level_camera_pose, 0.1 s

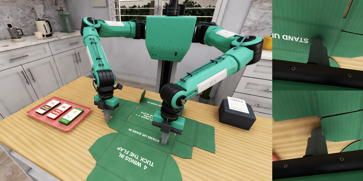R -142 456 464, -4 99 -14, 90 -3 -44, 0. L 115 454 335, -6 99 -13, 90 0 -44, 0. Base. Camera 471, 0 53 85, 100 0 0
R464614366496599486590497456000 L529614334494599487590500456000 B500500500

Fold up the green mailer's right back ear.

R465612366511597479589481459005 L529615334494599487590500456000
